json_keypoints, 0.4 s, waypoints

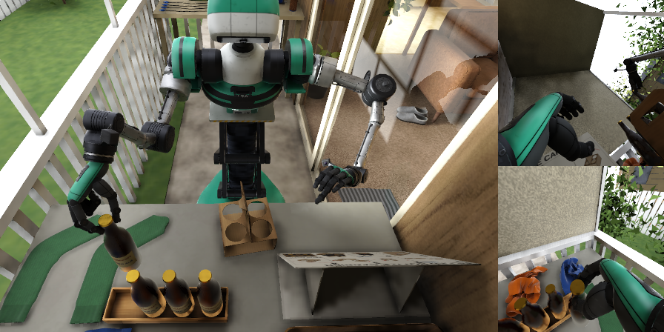R 694 -310 314, 43 38 -82, 66 -75 -1, 21, tips 14 29 124, 24 65 125, 6 65 125, -10 43 56, -22 42 51. L 548 211 219, 69 -70 -16, -2 20 -98, 57, tips 15 -10 124, 21 -83 126, 4 -83 125, -13 -83 122, -28 -85 109. Base. Camera 1022 -22 865, -67 4 -74, 3 100 3
{"right": {"points": [643.2, -354.9, 413.2, 680.7, -294.2, 314.6, 707.9, -325.5, 314.3], "thumb": [14.3, 28.8, 123.9], "index": [23.5, 65.2, 125.0], "middle": [6.3, 65.4, 124.8], "ring": [-10.0, 43.1, 55.8], "little": [-21.8, 41.5, 51.3]}, "left": {"points": [465.0, 295.3, 238.4, 547.3, 219.0, 180.9, 549.2, 203.2, 256.6], "thumb": [14.7, -10.5, 124.1], "index": [21.4, -82.9, 125.5], "middle": [3.9, -82.8, 125.2], "ring": [-12.5, -83.5, 121.6], "little": [-27.7, -85.2, 109.4]}, "base": [0.0, 0.0, 0.000]}

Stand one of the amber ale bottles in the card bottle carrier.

{"right": {"points": [611.6, -263.5, 459.9, 644.4, -203.8, 360.2, 664.7, -221.2, 360.0], "thumb": [17.4, 48.9, 117.7], "index": [22.2, 55.2, 122.0], "middle": [5.7, 55.8, 121.2], "ring": [-10.1, 43.4, 55.6], "little": [-21.2, 40.6, 52.1]}, "left": {"points": [464.5, 296.1, 238.3, 546.8, 219.8, 180.8, 548.6, 204.1, 256.8], "thumb": [14.8, -10.3, 124.1], "index": [21.4, -83.0, 125.6], "middle": [4.0, -82.9, 125.2], "ring": [-12.5, -83.7, 121.7], "little": [-27.6, -84.8, 109.4]}, "base": [0.2, 0.0, 0.000]}
